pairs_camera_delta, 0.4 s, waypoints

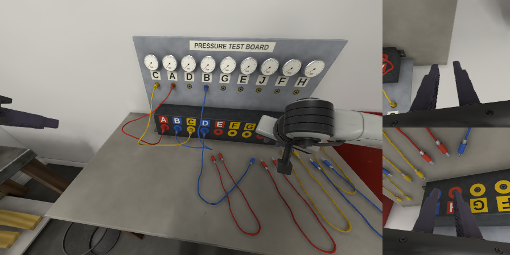R 288 49 451, 35 23 91, -83 -38 42, 26. L -394 -10 344, -4 14 99, -100 5 -5, 26. Base. Head -4 42. Camera 486, 0 -74 -67

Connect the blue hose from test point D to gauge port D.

R: position x=-36 y=+60 z=+48 rotation rx=+1.1 ry=+5.1 rz=+3.7 | L: position x=+0 y=+0 z=+0 | base forward=+0 left=+0 turn_left=+0.0 | head pan=-0.1 tilt=+0.0
